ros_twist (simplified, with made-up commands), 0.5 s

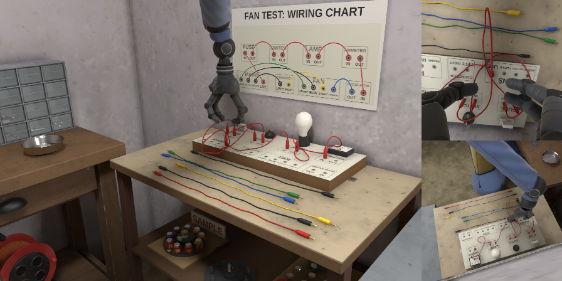R 960 -165 128, 1 0 -100, 9 100 0, 49, tips 0 -37 159, 15 35 161, -15 35 161. Base. Camera -93 -909 496, 75 58 -32, 60 -80 -4

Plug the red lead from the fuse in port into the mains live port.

twist: {linear: {x: 0.000, y: 0.001, z: 0.041}, angular: {x: 0.00, y: 0.00, z: 0.00}}
gripper: {position: 0.050}
thumb: {thumb_x: 0.000, thumb_y: 0.000, thumb_z: 0.000}
index: {index_x: 0.000, index_y: 0.000, index_z: 0.000}
middle: {middle_x: 0.000, middle_y: 0.002, middle_z: 0.002}
cmd_vel: {linear: {x: 0.000, y: 0.000}, angular: {z: 0.000}}
